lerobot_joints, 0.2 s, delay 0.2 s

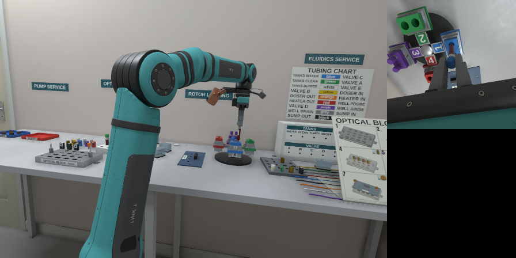R joints 46 6 80 0 94 -119, 518 -470 201, 0 0 -100, -96 29 0, 14. Base. Camera -320 -126 312, 97 -15 -17, -14 -99 5
{"j1.pos": 45.8, "j2.pos": 6.2, "j3.pos": 80.1, "j4.pos": 0.1, "j5.pos": 93.8, "j6.pos": -119.1, "grip.pos": 13, "forward.pos": 0.0, "left.pos": 0.0, "turn_left.pos": 0.0}

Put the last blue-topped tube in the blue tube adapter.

{"j1.pos": 45.8, "j2.pos": 5.7, "j3.pos": 84.6, "j4.pos": 0.1, "j5.pos": 89.8, "j6.pos": -119.1, "grip.pos": 10, "forward.pos": 0.0, "left.pos": 0.1, "turn_left.pos": 0.0}
